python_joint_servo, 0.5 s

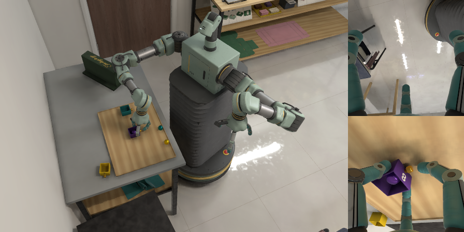R joints 87 20 -97 103 -137 103 134, 494 -57 33, 16 -6 -99, -15 99 -8, 52, tips 0 -37 147, 26 15 147, -29 18 147. L joints 148 79 -110 117 -134 161 -119, 300 428 309, 0 0 -100, 0 -100 0, 142, tips 0 82 147, 71 -41 147, -71 -41 147. Torso joints 285. Base. Camera 1040 835 1467, -42 -46 -79, -75 67 1
right.servo_j([1.511, 0.352, -1.693, 1.803, -2.386, 1.793, 2.331])
right.gripper.move(0.052)
right.move_thumb(0.000, -0.037, 0.147)
right.move_index(0.026, 0.015, 0.147)
right.move_middle(-0.029, 0.018, 0.147)
left.servo_j([2.581, 1.377, -1.922, 2.036, -2.334, 2.810, -2.074])
left.gripper.move(0.142)
left.move_thumb(0.000, 0.082, 0.147)
left.move_index(0.071, -0.041, 0.147)
left.move_middle(-0.071, -0.041, 0.147)
torso.move(0.285)
base.move(0.000, 0.000, 0.000)

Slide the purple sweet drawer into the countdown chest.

right.servo_j([1.551, 0.400, -1.678, 1.866, -2.364, 1.816, 2.319])
right.gripper.move(0.030)
right.move_thumb(0.000, -0.030, 0.144)
right.move_index(0.019, 0.011, 0.144)
right.move_middle(-0.021, 0.010, 0.143)
left.servo_j([2.582, 1.377, -1.921, 2.037, -2.334, 2.811, -2.074])
